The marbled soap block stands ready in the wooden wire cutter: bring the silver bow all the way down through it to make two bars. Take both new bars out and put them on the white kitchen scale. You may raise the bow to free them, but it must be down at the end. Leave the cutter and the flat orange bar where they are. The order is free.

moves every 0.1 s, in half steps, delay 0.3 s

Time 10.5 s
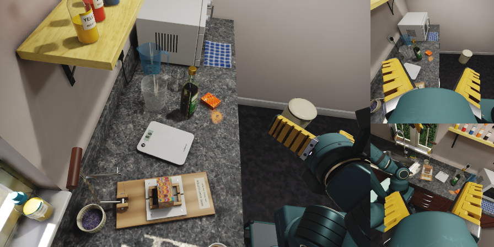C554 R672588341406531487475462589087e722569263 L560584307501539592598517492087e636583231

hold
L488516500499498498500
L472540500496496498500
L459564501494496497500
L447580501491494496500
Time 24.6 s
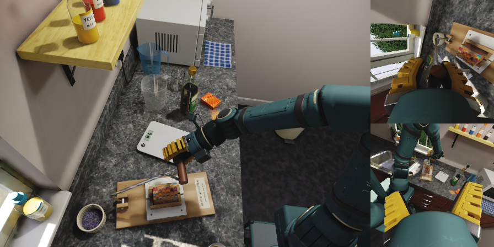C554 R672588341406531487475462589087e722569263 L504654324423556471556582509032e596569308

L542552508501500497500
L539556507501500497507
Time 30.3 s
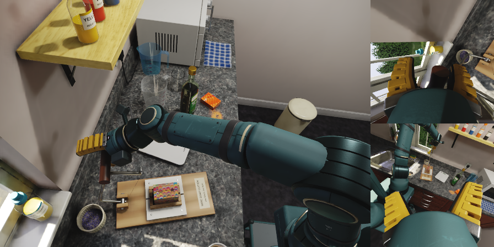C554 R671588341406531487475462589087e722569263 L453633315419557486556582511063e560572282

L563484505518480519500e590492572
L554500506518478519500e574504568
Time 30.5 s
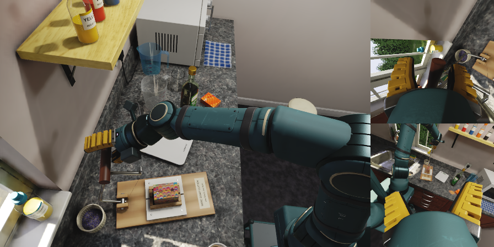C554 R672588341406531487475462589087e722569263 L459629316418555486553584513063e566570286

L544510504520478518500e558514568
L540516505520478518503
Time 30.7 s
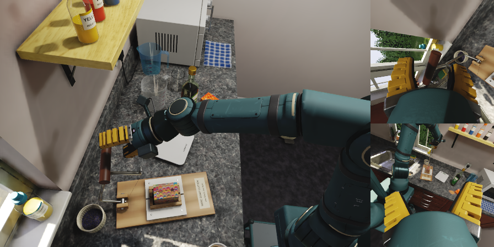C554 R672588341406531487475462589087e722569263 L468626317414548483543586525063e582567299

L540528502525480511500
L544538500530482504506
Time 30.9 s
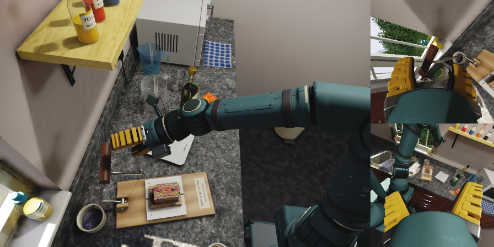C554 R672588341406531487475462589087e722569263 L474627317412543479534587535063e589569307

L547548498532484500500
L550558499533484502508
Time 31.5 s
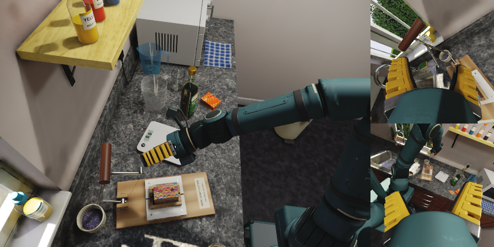C554 R672588341406531487475462589087e722569263 L489642317414546476519571567074e601574319

L537558497532484500500
L537560497535482501504
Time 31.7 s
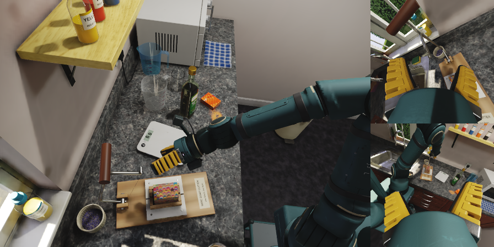C554 R672588341406531487475462589087e722569263 L494650317416548477515563576078e603576324

L533562497535482501500
L526562497532484500500
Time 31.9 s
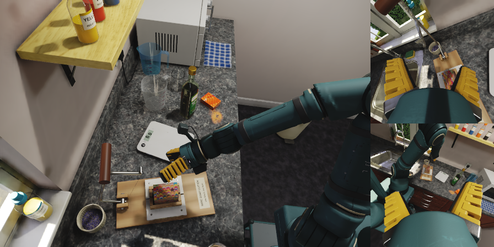C554 R672588341406531487475462589087e722569263 L498656317417551478510553584081e603576324

L519564496532484500500
L510564497535484501500
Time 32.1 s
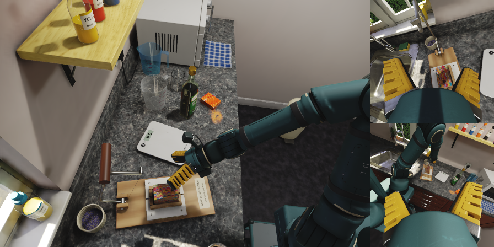C554 R672588341406531487475462589087e722569263 L501661317418553479505544590085e601575322

L501564497535484501500
L493562500532484500500
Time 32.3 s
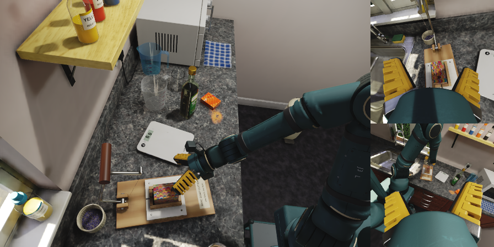C554 R672588341406531487475462589087e722569263 L504670316419556481498530595085e590573316

L490550499525488499500
L492542498518492499500e446518499
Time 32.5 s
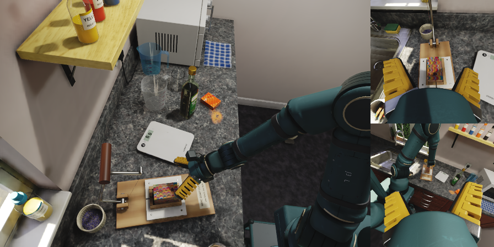C554 R672588341406531487475462589087e722569263 L504677316420558483492517598085e580573314

L493534500516494500500e436512473
L493518500512496500500e453504467
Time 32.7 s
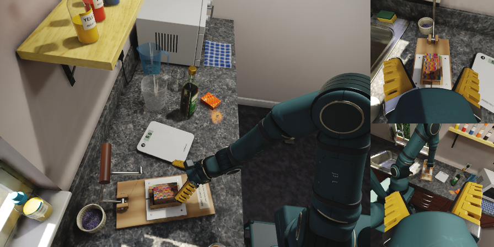C554 R672588341406531487475462589087e722569263 L504682316421559484488510599085e576575315

L497504499504498500500e480500482
Le497498495
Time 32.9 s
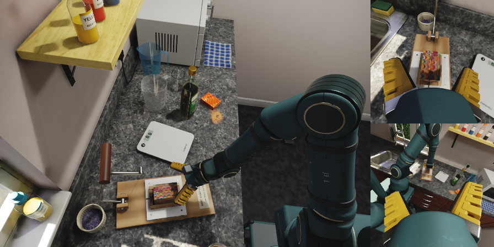C554 R672588341406531487475462589087e722569263 L503687316421560486484502599085e567578313

hold
hold
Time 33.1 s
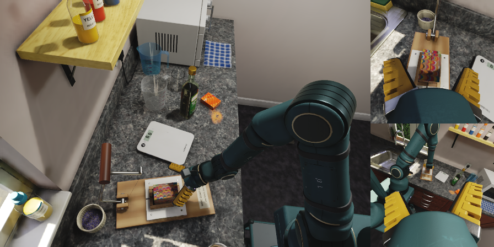C554 R672588341406531487475462589087e722569263 L502688315421560487484500599085e565578312

L494512497e478508494
L487528498e453518490
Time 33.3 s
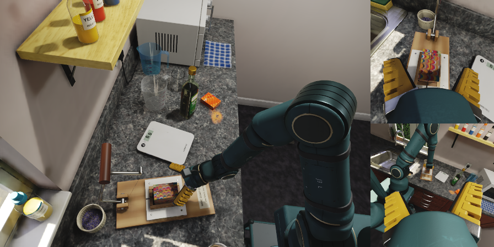C554 R672588341406531487475462589087e722569263 L502687316421560487483500599085e564578311

L485534497e445526488
L485536497e443528485
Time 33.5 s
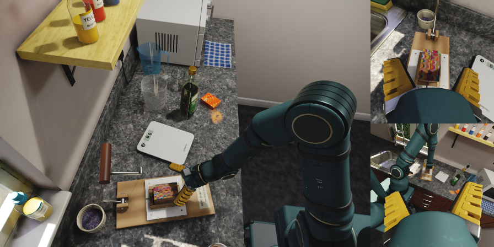C554 R672588341406531487475462589087e722569263 L502688315421560487484500599085e564578311

L485536497e442530483
L486538496502500499460e445532485
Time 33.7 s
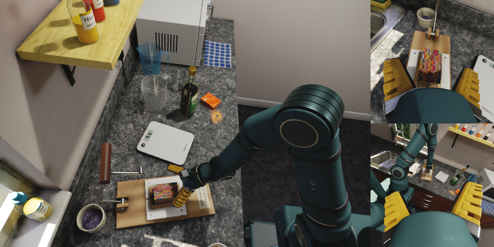C554 R672588341406531487475462589087e722569263 L501691315421560487483500599085e560580310

L489530497502500499460e460526491
L493518500500500500460e476516495
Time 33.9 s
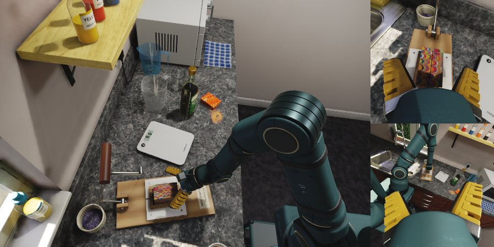C554 R672588341406531487475462589087e722569263 L498696315421560486483500599085e550585308

L497508499e489508497
L500504500500500500468
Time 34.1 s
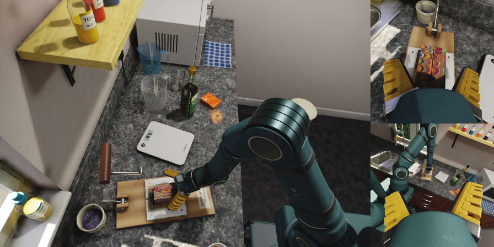C554 R672588341406531487475462589087e722569263 L497700315421560487483500599085e545588307

L500502500
hold
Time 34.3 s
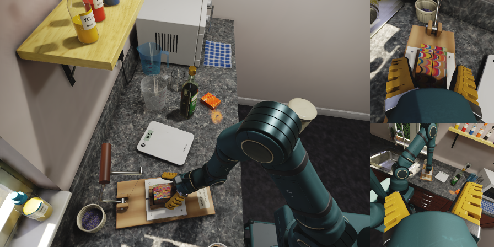C554 R672588341406531487475462589087e722569263 L497701314421560486483500599064e544588307

hold
hold
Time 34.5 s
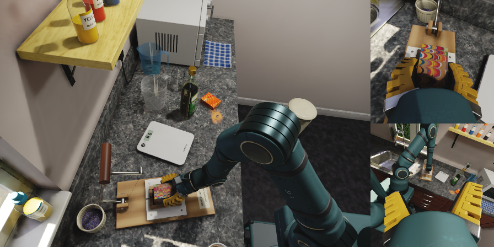C554 R672588341406531487475462589087e722569263 L497701314422561487483500599051e544589306

hold
hold
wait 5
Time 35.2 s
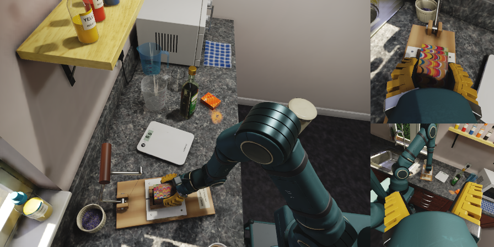C554 R672588341406531487475462589087e722569263 L497701314422561487483500599051e544589306

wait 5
L501478502
L500456504498502501500
L501444522500504500500
L499446547501506502500
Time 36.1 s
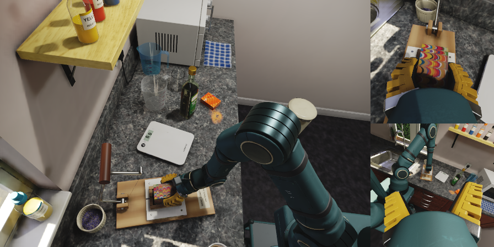C554 R672588341406531487475462589087e722569263 L497700315422561487483500599051e545587305

L495466575501508502500
L495488591500510500500
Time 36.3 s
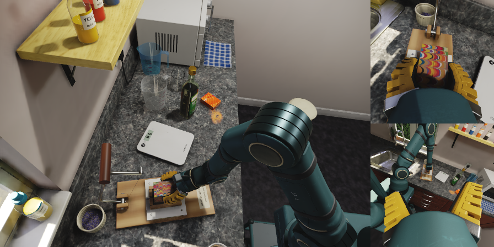C554 R672588341406531487475462589087e722569263 L497694316421561488485500599051e548583302

L494496598500512500500
L496498601500512500500
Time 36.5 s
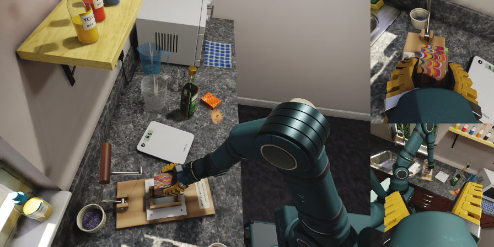C554 R672588341406531487475462589087e722569263 L496690324421560490488500599051e551582302

L497498599500510500500
L496498601500512500500
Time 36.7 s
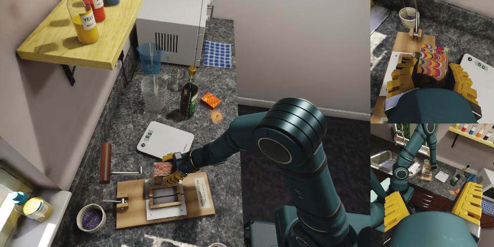C554 R672588341406531487475462589087e722569263 L496689335421560494492500600051e550583306

L496498601501512502500
L497502599501512502500
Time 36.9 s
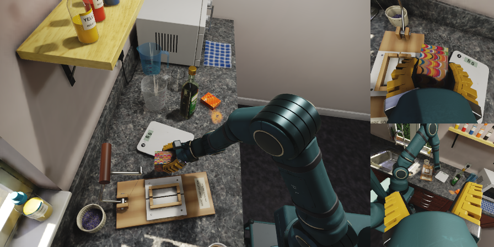C554 R672588341406531487475462589087e722569263 L495689343420561496495500600051e550584308

L498514592500512500500
L498532577500512500500
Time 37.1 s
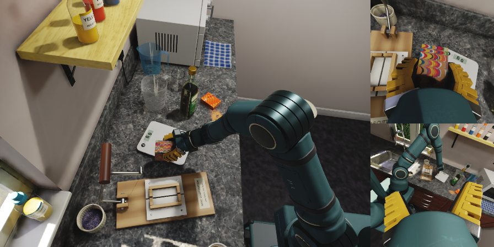C554 R672588341406531487475462589087e722569263 L494689357420560500500500600051e550588315

L500548551500510500500
L498556524
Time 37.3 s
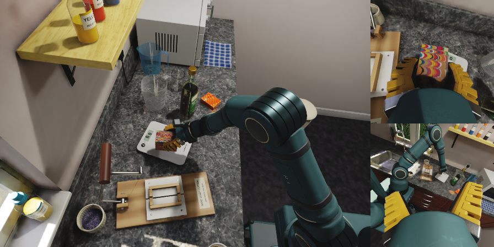C554 R672588341406531487475462589087e722569263 L494691368420560503504500600051e550592320

L499546505501502502500
L500530500501502502524
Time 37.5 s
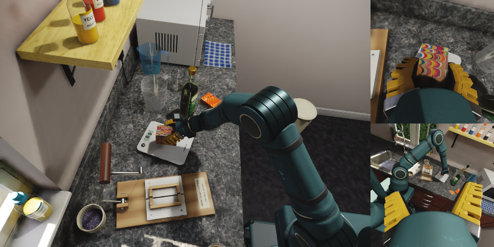C554 R672588341406531487475462589087e722569263 L494696374421560506508500600051e549597326

L502516499
L501506497
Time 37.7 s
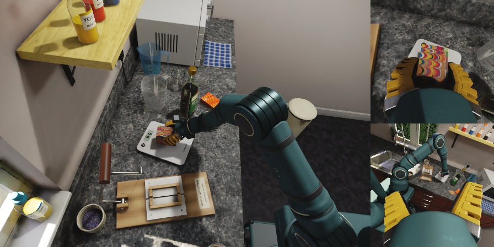C554 R672588341406531487475462589087e722569263 L494702375420560507509500600051e548601329

L502504499
hold
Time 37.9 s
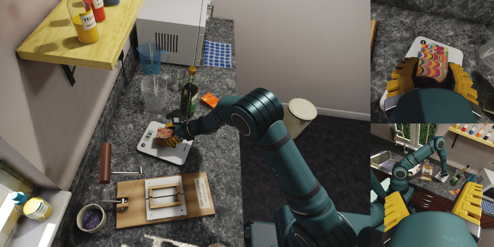C554 R672588341406531487475462589087e722569263 L494704375420560508509500600051e547602330

L500500500
hold
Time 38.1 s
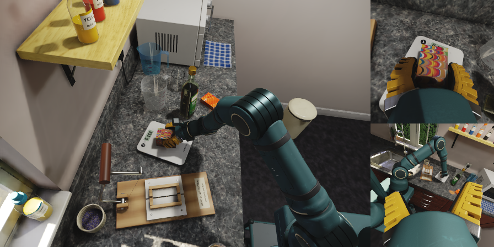C554 R672588341406531487475462589087e722569263 L494704375420560508509500600077e547603330

hold
hold
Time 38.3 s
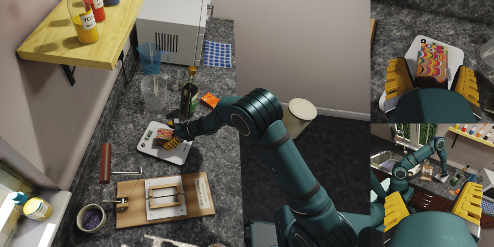C554 R672588341406531487475462589087e722569263 L494704375420560508509500600079e547603330

L506472499495502499500
L511440496490506499500
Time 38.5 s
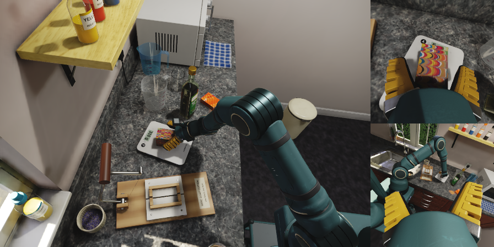C554 R672588341406531487475462589087e722569263 L494704375420560508509500600079e547603330

L510418485483510498500
L502414471477512500496
